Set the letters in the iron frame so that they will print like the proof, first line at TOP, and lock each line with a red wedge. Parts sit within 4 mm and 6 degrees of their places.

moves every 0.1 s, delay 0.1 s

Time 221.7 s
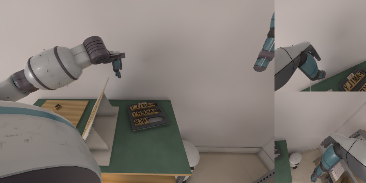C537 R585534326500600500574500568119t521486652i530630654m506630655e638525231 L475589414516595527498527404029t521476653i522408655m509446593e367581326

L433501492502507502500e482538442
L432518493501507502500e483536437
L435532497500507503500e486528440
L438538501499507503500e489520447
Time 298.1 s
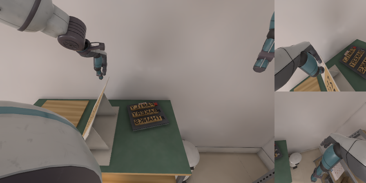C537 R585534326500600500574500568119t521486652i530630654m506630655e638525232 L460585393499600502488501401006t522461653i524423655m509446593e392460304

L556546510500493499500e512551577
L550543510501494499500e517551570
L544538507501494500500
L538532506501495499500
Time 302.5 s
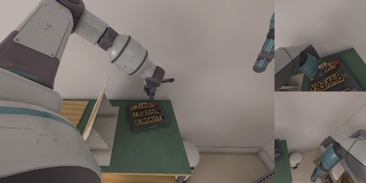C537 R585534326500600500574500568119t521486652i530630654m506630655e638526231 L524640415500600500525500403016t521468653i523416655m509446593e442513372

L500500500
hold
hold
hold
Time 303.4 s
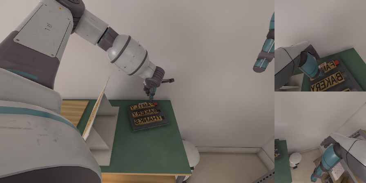C537 R585534326500600500574500568119t521486652i530630654m506630655e638526232 L523640415500600500525500403016t521468653i523416655m509446593e442513372

L494495500500501499500t500502500i500498500
L487487500
L475474499501501498500t500502500
L466464499502501498500e441496483
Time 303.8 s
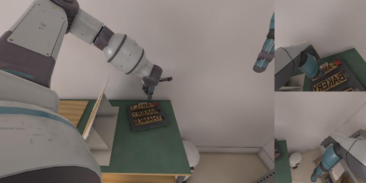C537 R585534326500600500574500568119t521486652i530630654m506630655e637526231 L520636415501600501524500403019t521469653i523414655m509446593e437512371

L462462498503501499500e441500481
L465464497503501501500e446505481
L469466498504501503500e447515482
L472471498503501505500e452528485
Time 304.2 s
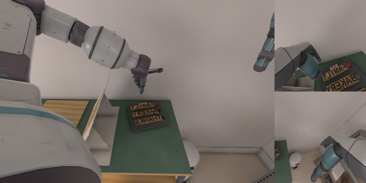C537 R585534326500600500574500568119t521486652i530630654m506630655e638526232 L507621414502600505522504403019t521470653i523414655m509446593e415512364

L474474499504501505500e454541486
L476474500504501505500e459550487
L476476499504501505500e463565487
L476475499503501505500e469577486
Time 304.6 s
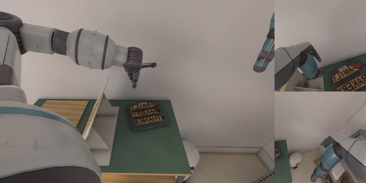C537 R585534326500600500574500568119t521486652i530630654m506630655e638526231 L496610414496599510520511403020t521470653i523414655m509446593e395528357

L477477498503501505500e478577486
L477477499503501505500e483563485
L476477499504501505500e489543486
L473473499504501504500e488536484
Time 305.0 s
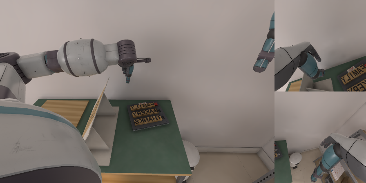C537 R585534326500600500574500568119t521486652i530630654m506630655e638526231 L487600413491599515518516403020t521470653i523414655m509446593e385558351

L463466499504501503500
L452461500503502502500
L442468503502502499500
L436482503502502496500
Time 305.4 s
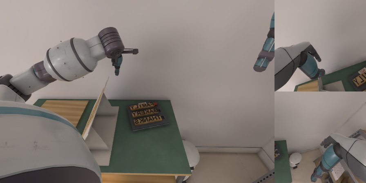C537 R584534326500600500574500568119t521486652i530630654m506630655e638526232 L471586413489597520514521403020t521470653i523414655m509446593e379577342

L436503497501502494500e487565446
L438518491500502494500e488562439
L440529486499502492500e491560433
L440533483499503490500e497559429
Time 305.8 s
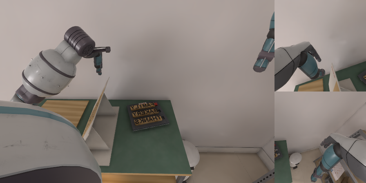C537 R585534326500600500574500568119t521486652i530630654m506630655e638526231 L447588412499598520513520403020t521470653i523414655m509446593e375603322

L438535481498503488500e502555427
L437535480498502486500e508548430
L436537480497502484500e512541435
L436537480496502483500e513533442
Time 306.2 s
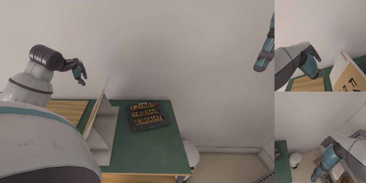C537 R585534326500600500574500568119t521486652i530630654m506630655e638526232 L423602403517597518513516402020t521470653i523414655m509446593e376625294

L436536480496502482500
L437537480496502483500
L437538480496502483500
L437537480497502484500
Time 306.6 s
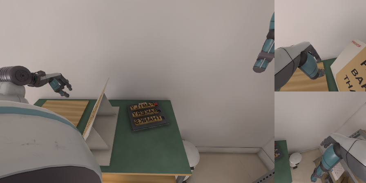C537 R585534326500600500574500568119t521486652i530630654m506630655e638526232 L399616395541591512512507401020t521470653i523414655m509446593e382637273

L437538480498501486500
L438538479498501488500e503504485
L439537479499501490500
L439536480500501491500
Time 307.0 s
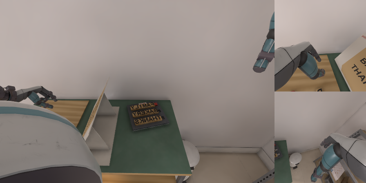C537 R585534326500600500574500568119t521486652i530630654m506630655e638526232 L374631386558581508511502401020t521470653i523414655m509446593e384640264

L439536480500501493500
L441535480500502494500
L448534482500501495500
L459531486500501496500
